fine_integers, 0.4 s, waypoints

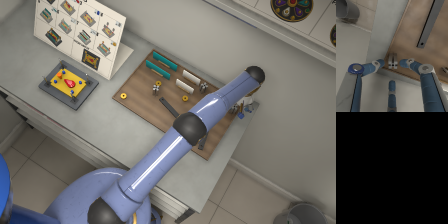R 692 -155 933, 7 -1 -100, 15 99 0, 53, tips 0 -28 146, 24 14 146, -41 24 146. Base. Camera 38 -134 2079, 38 16 -91, 53 -84 7
69187,-15481,93263,2262,30615,-149,5259,0,-2775,14632,2388,1423,14637,-4086,2388,14630,0,0,0

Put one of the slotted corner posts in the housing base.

69249,-15445,92940,2263,30611,-148,4104,0,-2779,14628,2405,1419,14632,-2469,1435,14637,-2,-1,-3
